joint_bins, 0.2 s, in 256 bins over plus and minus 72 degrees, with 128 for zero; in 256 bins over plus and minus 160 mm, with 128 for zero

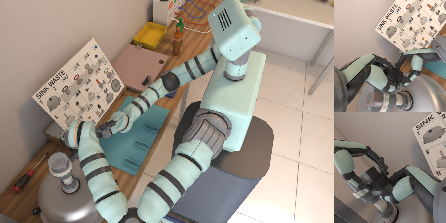R joints 64 -11 -64 56 -24 -24 171, 471 340 1004, -1 99 -14, 100 1 0, 22, tips 13 14 104, 18 48 105, 4 49 106. L joints 28 78 -13 118 92 -83 53, 464 342 1041, 0 0 -100, -98 19 0, 35, tips 9 -15 104, 21 -64 106, 3 -61 106. Torso joints 286. Base. Camera 30 681 1839, 19 -61 -77, -93 -37 6

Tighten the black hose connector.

128 128 128 128 128 128 128 24 128 128 128 128 128 128 128 128 128 128 128 128 128 128 128 128 119 128 129 128 127 126 128 128 126 128 128 128 128 128
